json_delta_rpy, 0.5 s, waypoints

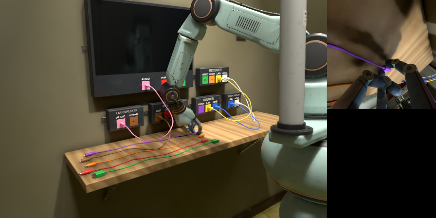R 462 42 810, 3 -57 -82, 5 -82 58, 27, tips 0 28 102, 16 9 147, -16 9 148. Base. Camera -368 763 1171, 81 -54 -22, -56 -83 -1

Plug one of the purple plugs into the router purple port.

{"arm": {"position": {"x": 0.0, "y": 0.1, "z": -0.1}, "grip": 0.13, "thumb": {"thumb_x": 0.0, "thumb_y": 0.2, "thumb_z": 0.2}, "index": {"index_x": -26.1, "index_y": -14.4, "index_z": -18.1}, "middle": {"middle_x": 27.1, "middle_y": -13.4, "middle_z": -18.0}}, "base": {"forward": 0.2, "left": 0.0, "turn_left": 0.0}}
